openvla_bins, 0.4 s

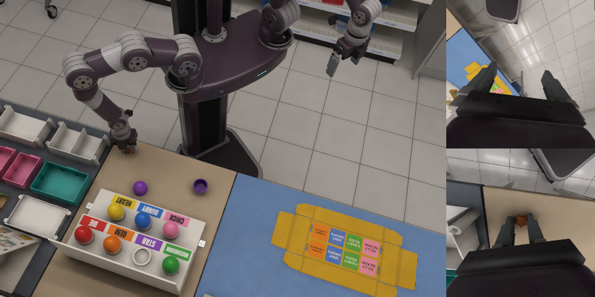R -377 3 1582, -2 49 87, 100 1 2, 29. L 389 -270 1294, -3 49 87, 85 -44 28, 94. Base. Camera 1405, 3 -49 -87

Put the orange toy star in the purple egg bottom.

128 125 122 128 128 128 45 128 128 128 128 128 128 255 128 128 128
